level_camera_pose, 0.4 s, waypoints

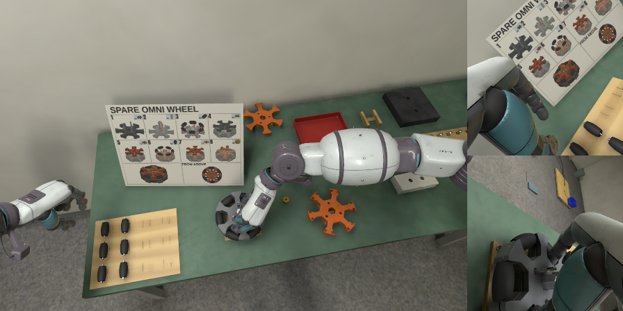R -3 845 288, -45 87 18, -37 0 -93, 46, tips 20 14 153, 21 104 155, 9 56 79. L -438 699 243, 0 100 1, -32 1 -95, 14, tips 22 -34 153, 23 -82 155, 9 -54 93. Base. Camera 1687, -3 86 51, 100 3 0
R499711322455587518463500407046t500500500i500500500m500500500 L390675311500600501468501405014t500500500i500500500m500500500 B500500500

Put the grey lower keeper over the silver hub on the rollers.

R499712322457589517463499407031t502516498i501484499
